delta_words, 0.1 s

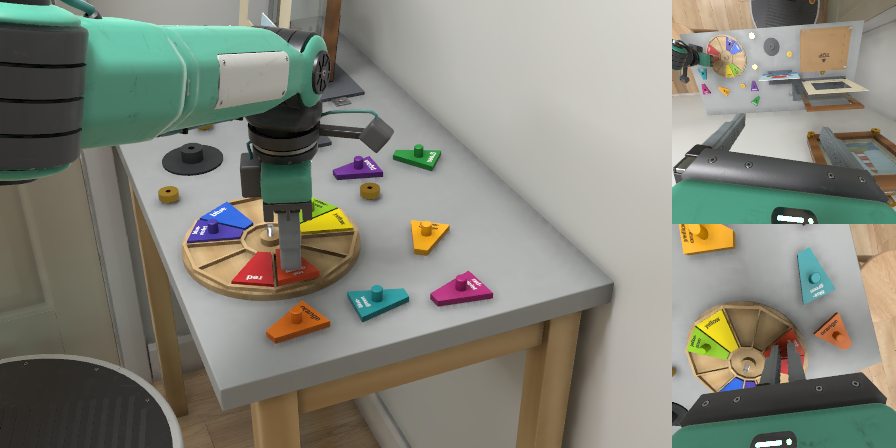R -60 549 804, -1 100 -1, 5 0 -100, 11. L -59 75 1181, 0 100 0, -13 0 99, 110. Camera 1383, -1 54 84, 100 2 0

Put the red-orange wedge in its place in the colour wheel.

R down 3 tipaway 0 close 11 L right 0 tipaway 0
